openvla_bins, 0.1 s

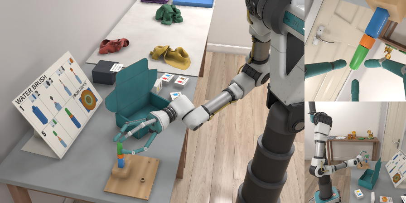R -106 141 1037, -76 41 -51, 65 41 -64, 40, tips 0 -26 200, 22 14 199, -23 13 200. Base. Camera 893, 0 -80 -60

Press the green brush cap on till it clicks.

131 129 124 128 128 128 58 128 128 128 128 128 128 128 128 128 128 128 128
